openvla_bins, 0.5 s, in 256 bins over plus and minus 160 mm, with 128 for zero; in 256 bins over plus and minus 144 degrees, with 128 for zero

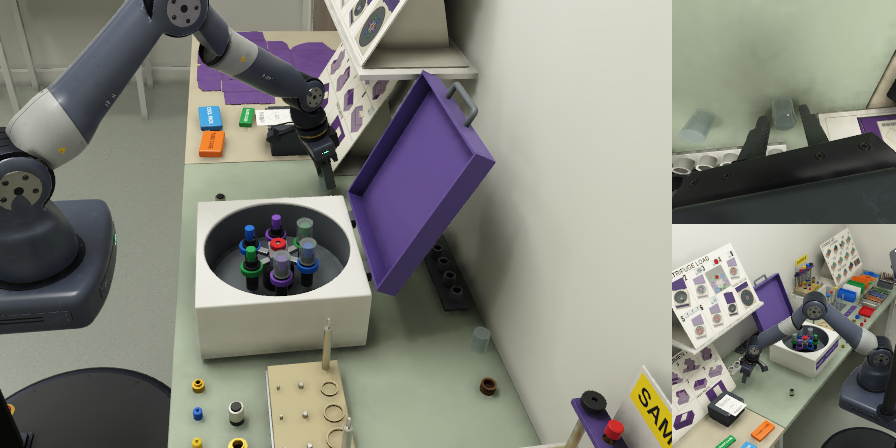R -22 -103 1375, 20 71 68, -38 -58 72, 42. Base. Camera 792, 6 -79 -61

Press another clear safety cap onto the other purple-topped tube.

128 129 130 128 128 128 41 128 128 128
